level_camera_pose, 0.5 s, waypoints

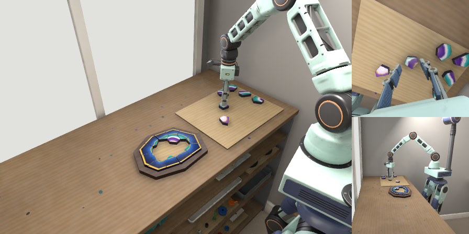R 223 690 1051, 1 100 -1, 17 1 99, 61. Base. Camera 754, -1 61 80, 100 1 0
R556673513501600499517501599061 B500500500

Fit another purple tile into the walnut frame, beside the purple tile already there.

R557674514501600500517500599061
